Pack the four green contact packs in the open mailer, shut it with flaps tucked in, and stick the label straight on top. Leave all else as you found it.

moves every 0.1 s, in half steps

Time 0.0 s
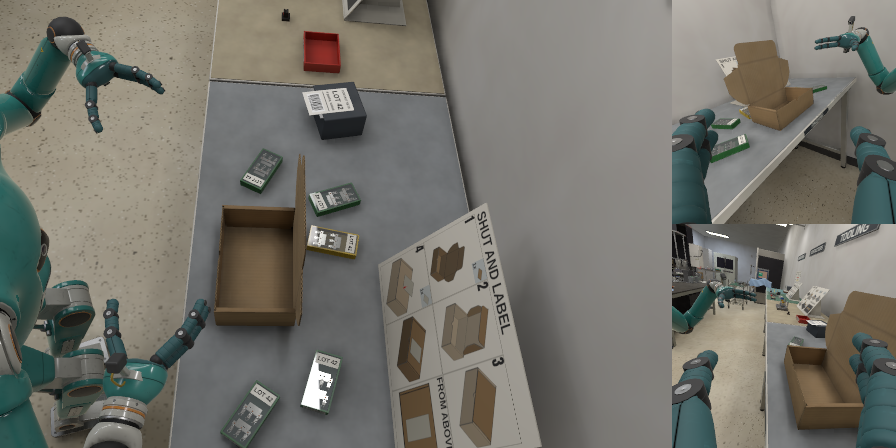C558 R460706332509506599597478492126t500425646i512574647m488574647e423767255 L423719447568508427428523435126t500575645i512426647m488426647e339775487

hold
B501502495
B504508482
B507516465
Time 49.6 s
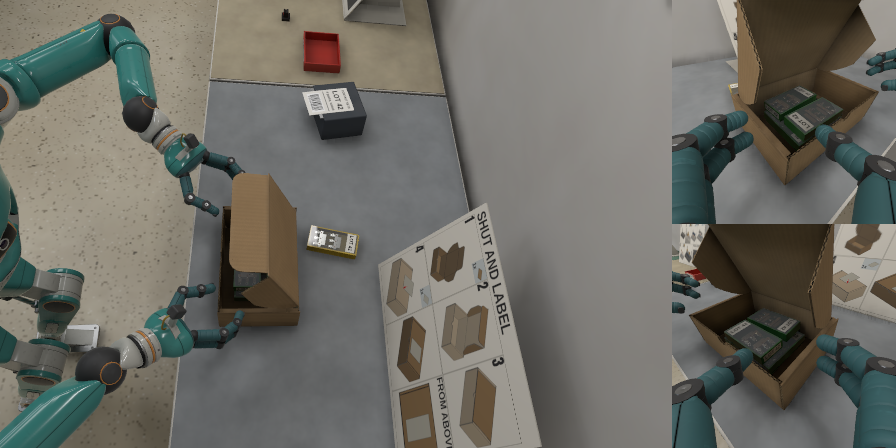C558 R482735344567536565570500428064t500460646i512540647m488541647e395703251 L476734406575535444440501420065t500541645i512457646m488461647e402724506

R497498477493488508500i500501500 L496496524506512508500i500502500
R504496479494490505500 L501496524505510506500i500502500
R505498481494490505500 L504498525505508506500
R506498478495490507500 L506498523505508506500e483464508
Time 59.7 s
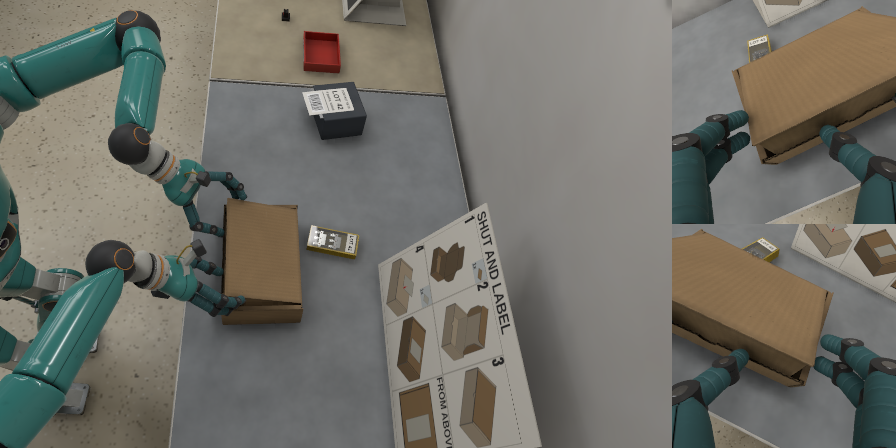C558 R483735354568571520548478415066t500457645i512543647m488536646e419688274 L479734397570571490465522409069t500544645i512458647m488459646e426697476

R500458484500500500500t500499500m500506501 L500462516i500499499
R501456489m500506501 L500458510
R503472495m500504500e490486497 L501472504
R502490499 L501490502
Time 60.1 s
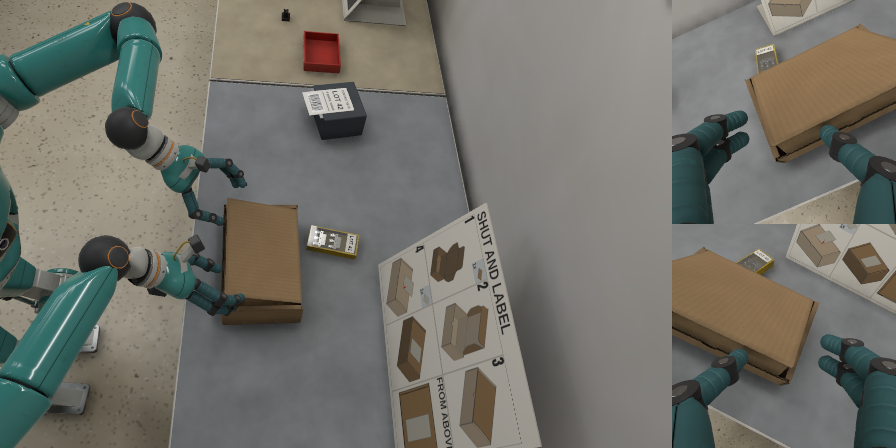C558 R483728352568570520548478415070t500456645i512543647m488543647e416685272 L479728399570571490465522409070t500544645i512457646m488458646e424694478

hold
hold
R500498523508500504500 L492500529508506501500t500496500i500505500m500504500
R499496547515500506500 L485500562518512501500t500488500i500512500m500512500
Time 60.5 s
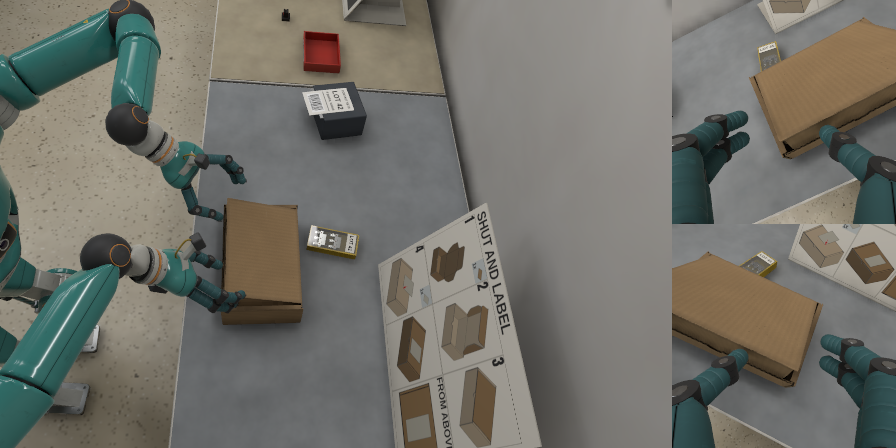C558 R484728356567571523548482414071t500456645i512543647m488543647e417685273 L478727403570571491462526411066t500542645i512459646m488459646e423694480

R497494558517500509500 L487500587524516501500t500488500i500512500m500512500e451488564
R497494558517500509500 L493502597527516502500t500488500i500512500m500512500
R498500552516500508500 L508502601530516502500t500499500i500501500m500501500
R498508542515500506500 L521506601530516502500t500496499i500503499m500503499
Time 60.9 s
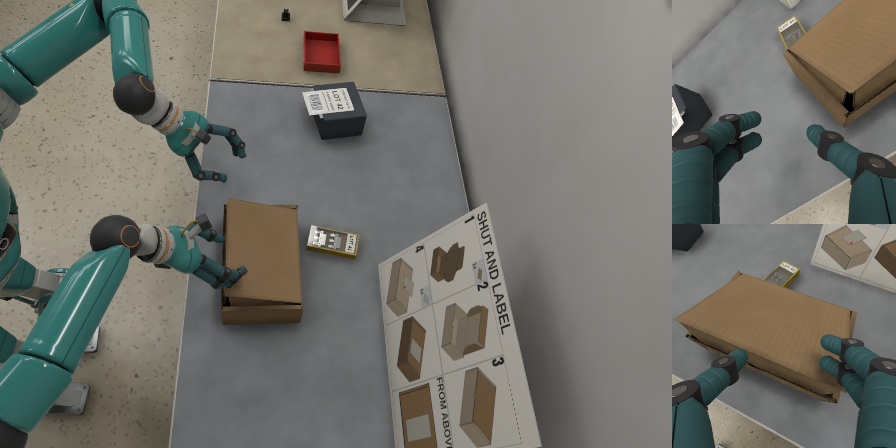C558 R483727368563571531549496413071t500456645i512543647m488543647e422685279 L478728425568573498452543424045t500532645i512469646m488470647e412693494

R499514531511500504500 L534508598527516502500t500497500i500503500m500503500
R499520518507500502500 L541508595527516502500t500495500m500505500
R499526508e504506502 L547508593527516502500t500496501i500504501
R500532503e503506500 L552508589525516503500t500497500i500504500m500504500
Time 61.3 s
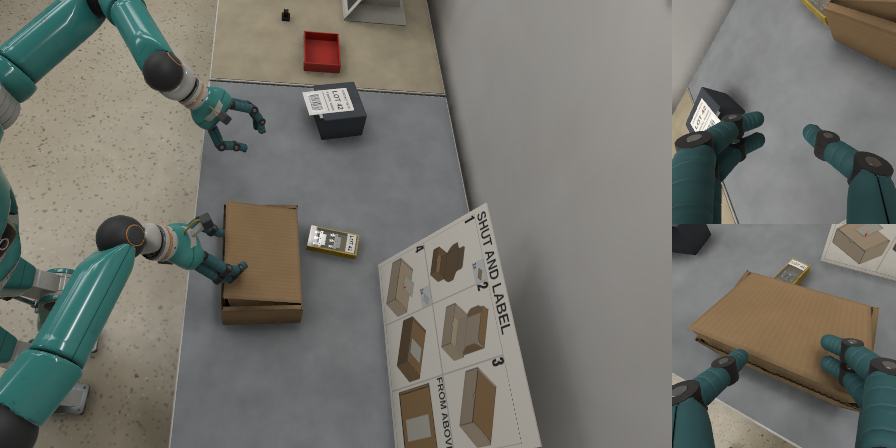C558 R483731371562571534549500413071t500456645i512543647m488544646e424686281 L487730445567574504443556440036t500527646i512473647m488474646e404695502

R501530502m500498500 L555510586524514501500t500495499e483502514
R502530499 L557510585526514500500t500499500i500502500
R502526499 L558508584526514500500t500495499i500503499m500503499
R500522500 L561510584527516502500t500501500i500501500m500500501
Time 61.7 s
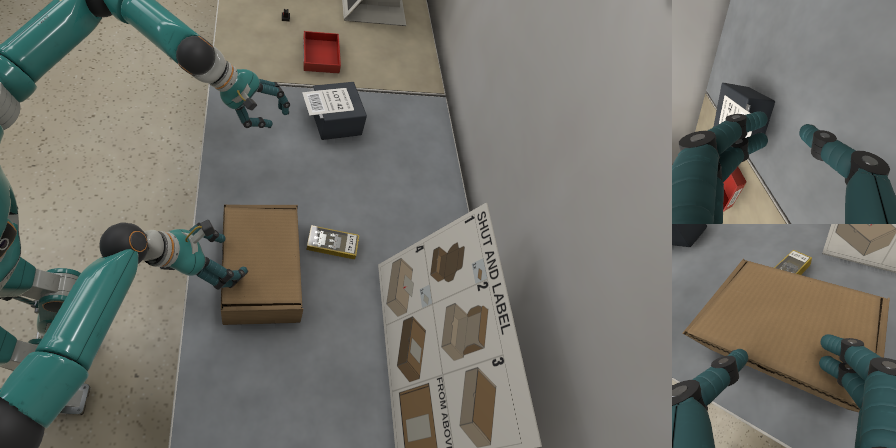C558 R483737371562571534549500413070t500456645i512543647m488543646e425688281 L500732464567573510436565458029t500523645i512477646m488477646e402696503

R500518500m500499501 L561510584527516502500m500499500
R500516500 L559512581527516502500t500502501
L550508570526514500500
L539506556520512500500
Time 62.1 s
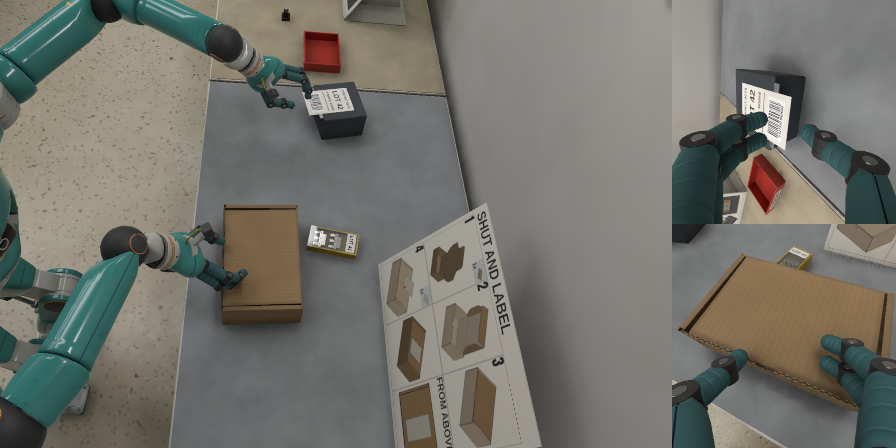C558 R483739371562571534549499413071t500456645i512543647m488543647e425690281 L512734481568572517432570478032t500525646i512476646m488476646e404699502

L523504533513508500500
hold
hold
hold
hold
